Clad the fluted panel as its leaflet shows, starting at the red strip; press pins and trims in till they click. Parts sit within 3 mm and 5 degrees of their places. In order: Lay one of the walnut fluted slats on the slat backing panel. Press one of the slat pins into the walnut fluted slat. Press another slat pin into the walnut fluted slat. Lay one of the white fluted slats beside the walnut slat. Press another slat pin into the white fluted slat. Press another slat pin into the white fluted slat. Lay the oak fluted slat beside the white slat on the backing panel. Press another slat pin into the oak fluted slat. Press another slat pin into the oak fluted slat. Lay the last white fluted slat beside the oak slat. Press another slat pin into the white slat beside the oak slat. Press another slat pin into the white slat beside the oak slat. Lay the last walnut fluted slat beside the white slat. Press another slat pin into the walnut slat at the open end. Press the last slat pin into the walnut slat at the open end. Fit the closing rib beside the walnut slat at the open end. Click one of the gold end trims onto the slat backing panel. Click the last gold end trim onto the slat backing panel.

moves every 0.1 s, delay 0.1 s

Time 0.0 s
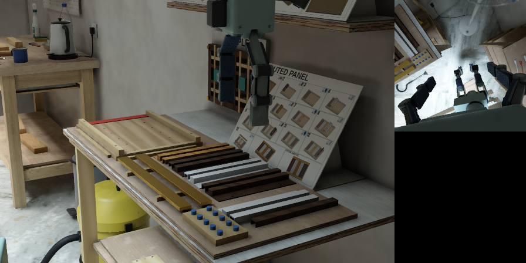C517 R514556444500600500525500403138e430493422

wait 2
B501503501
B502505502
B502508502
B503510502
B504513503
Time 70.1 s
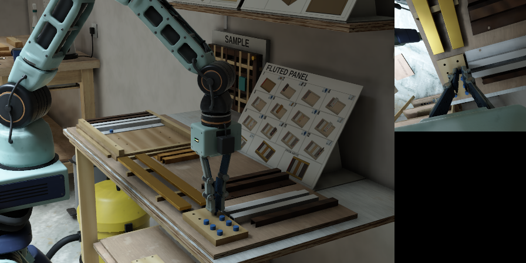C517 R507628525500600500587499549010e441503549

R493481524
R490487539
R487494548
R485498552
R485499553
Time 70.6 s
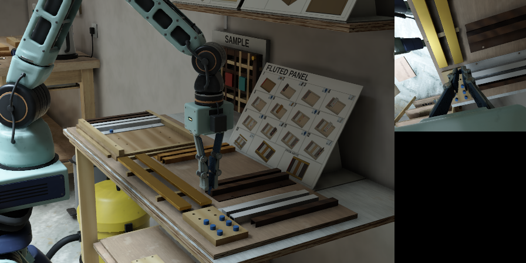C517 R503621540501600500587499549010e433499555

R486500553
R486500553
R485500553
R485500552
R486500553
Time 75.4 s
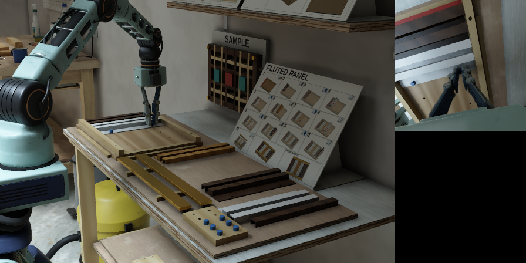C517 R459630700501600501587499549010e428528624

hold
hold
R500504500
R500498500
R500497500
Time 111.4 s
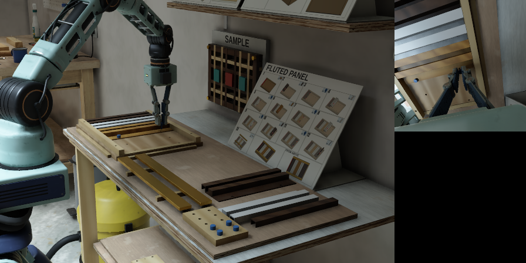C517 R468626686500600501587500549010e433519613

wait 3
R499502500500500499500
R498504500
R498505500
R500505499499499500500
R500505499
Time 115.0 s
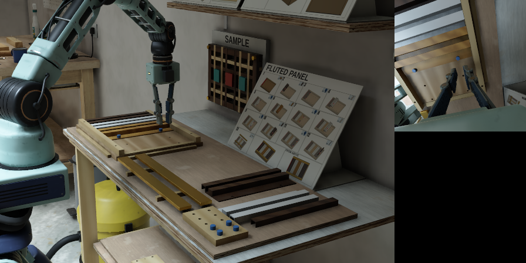C517 R472622675501600501588499548021e433514606

R525500450499516501500
R525500450499517500500
R524500451499518500500
R525500450500518500500
R525500450500518500500
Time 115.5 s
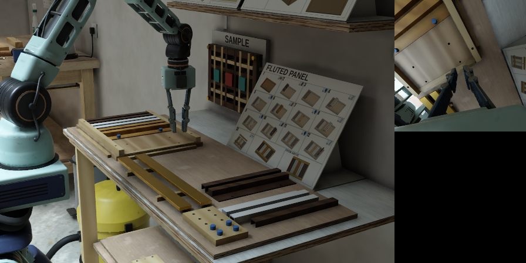C517 R485621649501600500598499521021e434506593

R525500450499518500500
R524499451499518500500
R525500450500518500500
R525500450500518500500
R525500451499517500500
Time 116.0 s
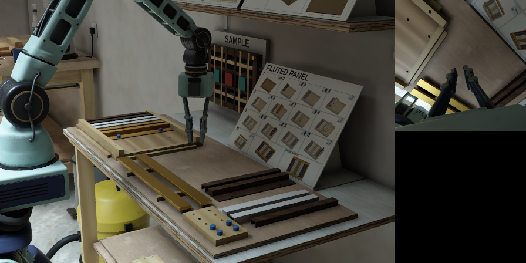C517 R499621619500600501599500483021e436503581

R525500450499518500500
R525500450500518500500e508503491
R525500450500518500500
R524500452499517500500
R525500450499518500500
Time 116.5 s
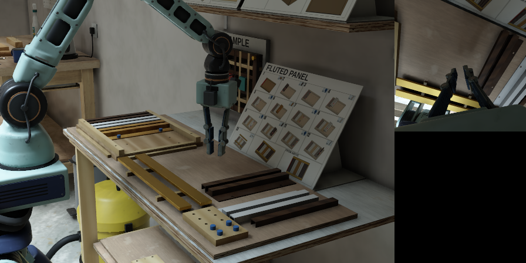C517 R513621592500600500588500452021e441505575

R525500451500518500500
R525500450500518500500
R524500451500517500500
R524500450499517499500
R524501451499517499500
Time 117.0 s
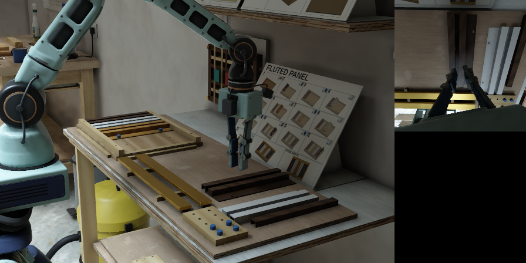C517 R526621565499600501567501426021e450510567

R525501452500516500500
R524503454500512500500
R520506460500507499500
R514507471499504499500
R509507482
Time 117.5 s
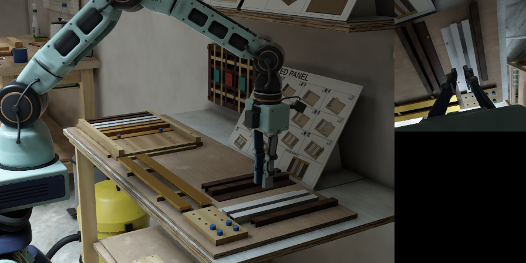C517 R538623541500600501549501413021e460519559

R504506493
R501504498
hold
R500501500
hold
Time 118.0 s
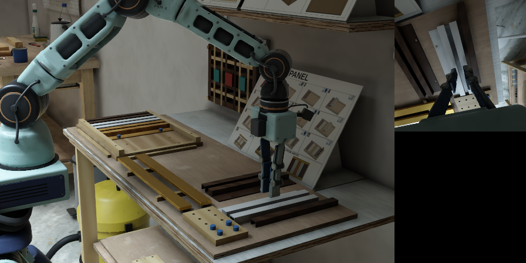C517 R539625538500600500548500412021e461520558

hold
hold
R498504500
R497510500
R497513499
R497513499500500499500
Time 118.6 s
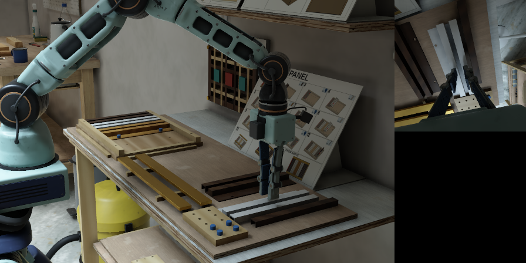C517 R538628538500600500548500412021e462520558

R498510500
R499506501
R499503502
R499503503
R498503504
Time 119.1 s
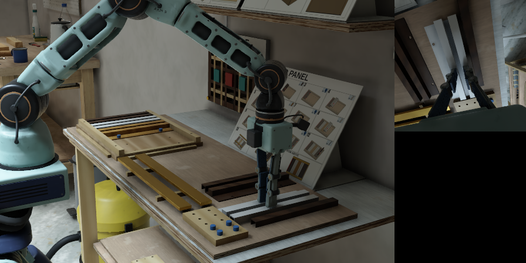C517 R538631538501600500548499412020e462520558

R498502505
R498501504
R499499501500500500540
R500496500
R500493500
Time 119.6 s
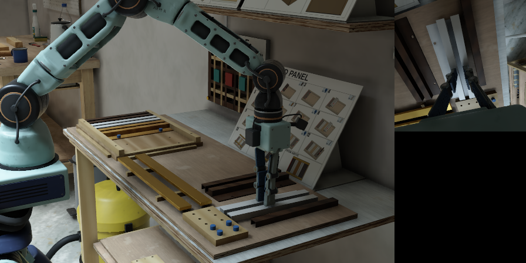C517 R537631539501600500548499412022e461519559

R500493500
R500495500
hold
hold
hold
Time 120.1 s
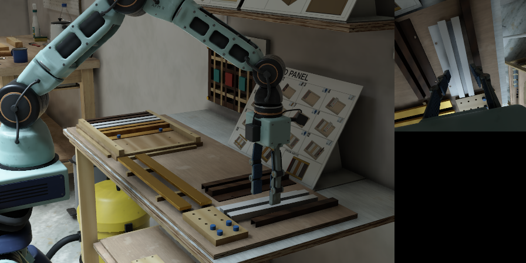C517 R537628539501600500548499412061e460519559

R500505500500502500500
R500509500500504500500
R500512500
R500511500
R500508500
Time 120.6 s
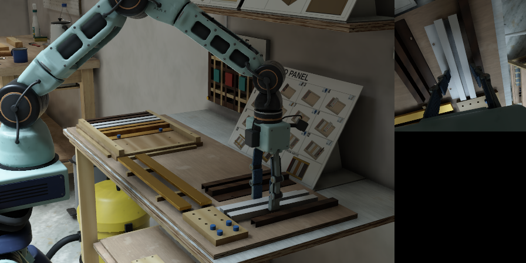C517 R537633539501600500545499411061e462520559

R500505500
hold
hold
R500500500500500500479
hold
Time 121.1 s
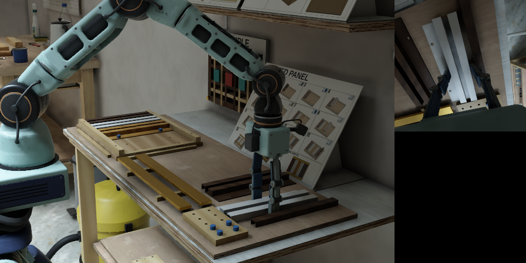C517 R537634539501600500545499411061e462521559

hold
hold
hold
hold
hold
